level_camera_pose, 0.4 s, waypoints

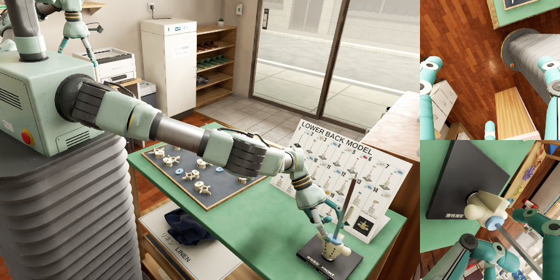R 376 669 641, 46 74 -49, 50 -68 -54, 63, tips 0 28 102, 39 22 147, -39 23 147. L -510 324 1198, 0 100 0, 82 0 -57, 142, tips 0 82 147, 71 -41 147, -71 -41 147. Base. Camera 778, 2 49 87, 100 -3 0
R594667410546574451550432446063t500500500i500500500m500500500 L372581549500600500582500443142t500500500i500500500m500500500 B500500500

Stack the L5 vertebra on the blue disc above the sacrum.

R571657441549579463563438453063t500500499m501499500
